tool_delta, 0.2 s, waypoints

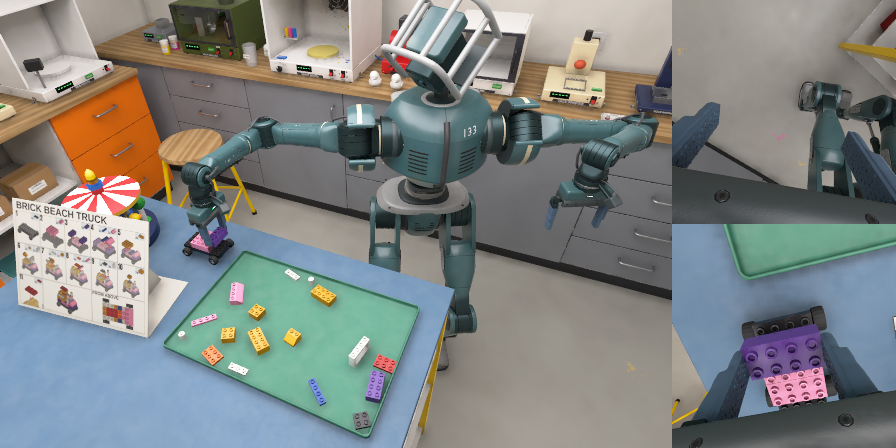R -391 823 921, 1 100 -1, -42 0 -91, 62. L 578 758 841, 1 100 0, -100 1 0, 110. Base. Camera 906, -3 66 75, 100 5 0

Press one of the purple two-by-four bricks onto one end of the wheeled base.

R505501509500500501489 L500500500499499500500 B500501500
